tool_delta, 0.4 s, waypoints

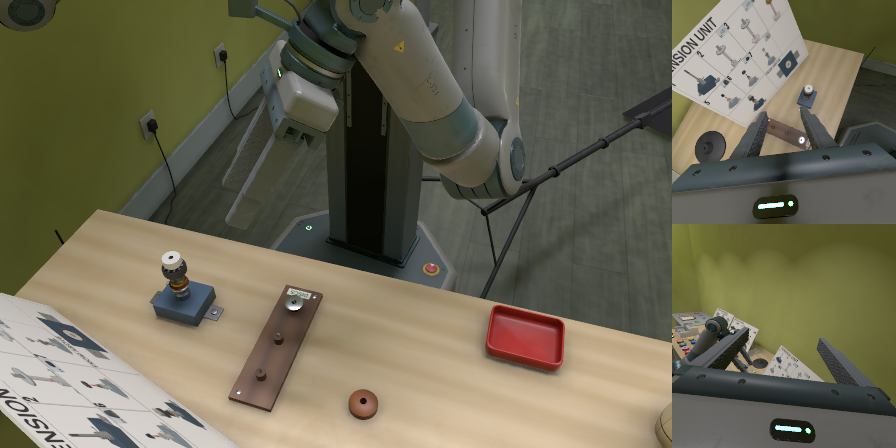R -357 75 707, 33 7 -94, -94 0 -33, 128. L -120 406 478, -52 84 -16, -21 6 98, 60. Camera 1463, -2 69 73, 100 2 0

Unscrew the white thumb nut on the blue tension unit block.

R500500500 L534530521492499556500
